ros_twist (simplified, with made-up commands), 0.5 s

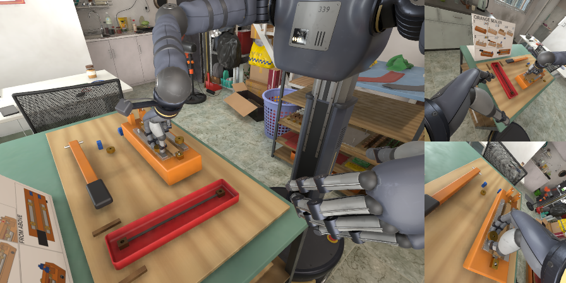R 563 -133 96, 1 0 -100, -3 -100 0, 19, tips 14 29 124, 23 63 125, 6 62 125, -10 43 56, -22 42 51. L 516 298 256, -36 -74 -57, -93 31 18, 96, tips 15 12 123, 21 -106 124, 4 -106 125, -13 -107 122, -28 -104 102. Base. Camera 766 371 441, -51 -67 -54, -78 63 -3

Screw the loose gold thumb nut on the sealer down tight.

right_twist: {linear: {x: -0.002, y: 0.001, z: 0.000}, angular: {x: -0.01, y: 0.00, z: -0.31}}
right_gripper: {position: 0.004}
right_thumb: {thumb_x: 0.000, thumb_y: 0.000, thumb_z: 0.000}
right_index: {index_x: 0.000, index_y: 0.000, index_z: 0.000}
right_middle: {middle_x: 0.000, middle_y: 0.000, middle_z: 0.000}
right_ring: {ring_x: 0.000, ring_y: 0.000, ring_z: 0.000}
right_little: {little_x: 0.000, little_y: 0.000, little_z: 0.000}
left_twist: {linear: {x: 0.000, y: 0.000, z: 0.000}, angular: {x: 0.00, y: 0.00, z: 0.00}}
left_gripper: {position: 0.096}
left_thumb: {thumb_x: 0.000, thumb_y: 0.000, thumb_z: 0.000}
left_index: {index_x: 0.000, index_y: 0.000, index_z: 0.000}
left_middle: {middle_x: 0.000, middle_y: 0.000, middle_z: 0.000}
left_ring: {ring_x: 0.000, ring_y: 0.000, ring_z: 0.000}
left_little: {little_x: 0.000, little_y: 0.000, little_z: 0.000}
cmd_vel: {linear: {x: 0.000, y: 0.000}, angular: {z: 0.000}}
